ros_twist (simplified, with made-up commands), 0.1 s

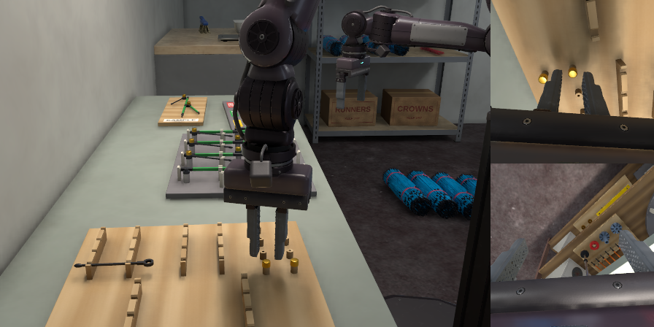R 351 -148 81, 0 0 -100, 0 100 0, 110. L 72 623 55, 0 0 -100, 90 43 0, 24. Base. Camera -298 1130 412, 59 -73 -35, -78 -63 0

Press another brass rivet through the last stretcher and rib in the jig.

right_twist: {linear: {x: 0.000, y: 0.000, z: 0.000}, angular: {x: 0.00, y: 0.00, z: 0.00}}
right_gripper: {position: 0.110}
left_twist: {linear: {x: 0.001, y: 0.000, z: -0.046}, angular: {x: 0.00, y: 0.00, z: 0.00}}
left_gripper: {position: 0.024}
cmd_vel: {linear: {x: 0.000, y: 0.000}, angular: {z: 0.00}}
